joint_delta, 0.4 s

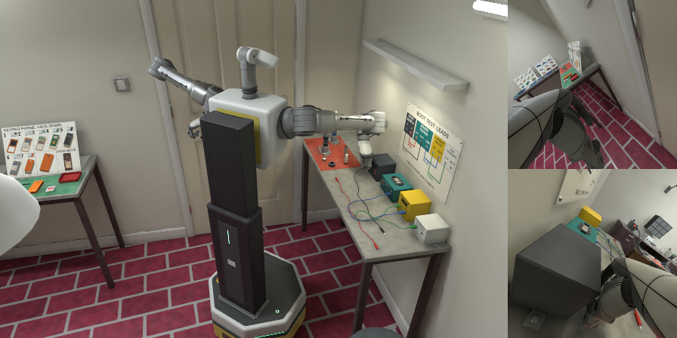R joints 65 43 -86 50 -93 103 -10, 594 -360 840, -4 -3 -100, -86 -50 5, 0, tips 18 43 121, 20 62 122, 7 48 68, -11 46 61. L joints 78 107 -117 142 -116 93 1, 204 498 982, 4 9 -100, 58 -81 -5, 15, tips 16 -29 122, 18 -73 124, 7 -47 80, -11 -43 71. Torso joints 791. Base. Camera -1066 -830 1894, 68 50 -53, 57 -82 -5

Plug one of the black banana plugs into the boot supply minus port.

R498500501499503500498500t507518491i503482489m500500501r500500500 L500500500500500500500499t500500500i500500500m500500500r500500500 B500500500
